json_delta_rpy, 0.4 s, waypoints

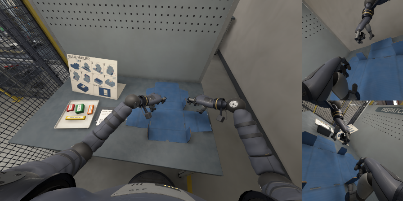R 537 -225 124, 19 26 -94, 55 77 33, 30, tips 16 16 107, 16 78 107, 6 43 74, -10 40 66, -21 39 59. L 532 -15 122, 20 -25 -95, -59 74 -32, 29, tips 16 -16 107, 16 -78 108, 6 -43 75, -10 -40 66, -21 -39 60. Base. Head 4 51. Camera 127 5 680, 63 5 -78, 8 -100 0

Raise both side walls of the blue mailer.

{"right": {"position": {"x": -1.3, "y": -46.6, "z": 25.1}, "rotation": {"roll": -3.8, "pitch": 2.9, "yaw": 4.3}, "thumb": {"thumb_x": 0.2, "thumb_y": 0.4, "thumb_z": 0.1}, "index": {"index_x": -0.1, "index_y": -0.7, "index_z": 0.3}, "middle": {"middle_x": 0.0, "middle_y": 0.0, "middle_z": -0.1}, "ring": {"ring_x": -0.1, "ring_y": 0.2, "ring_z": 0.2}, "little": {"little_x": 0.6, "little_y": -0.2, "little_z": 0.1}}, "left": {"position": {"x": -3.3, "y": 47.2, "z": 26.2}, "rotation": {"roll": 3.5, "pitch": 2.8, "yaw": -4.1}, "thumb": {"thumb_x": 0.8, "thumb_y": 0.3, "thumb_z": -0.1}, "index": {"index_x": -0.6, "index_y": -0.5, "index_z": -0.1}, "middle": {"middle_x": 0.0, "middle_y": 0.0, "middle_z": 0.1}, "ring": {"ring_x": 0.0, "ring_y": -0.1, "ring_z": 0.3}, "little": {"little_x": 0.3, "little_y": 0.0, "little_z": 0.4}}}
